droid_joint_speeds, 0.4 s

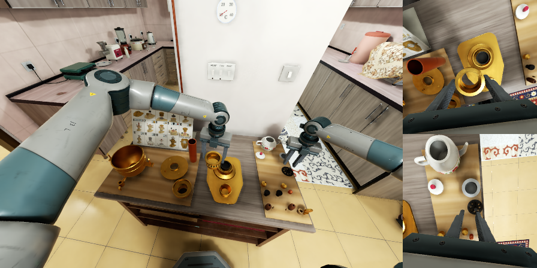R joints 55 67 -65 96 -104 84 -128, 551 -503 890, 0 0 -100, -42 -91 0, 34. L joints 97 3 -110 93 -83 70 -113, 548 -83 966, -1 1 -100, -35 -94 -1, 84. Torso joints 780. Camera 139 -7 1511, 73 -3 -68, -4 -100 0

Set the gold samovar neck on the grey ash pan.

[-0.02, 0.01, 0.00, -0.04, 0.00, -0.03, -0.05, 0.73, -0.20, -0.33, -0.01, -0.57, 0.00, 0.03, -0.18, 0.42, 0.000]
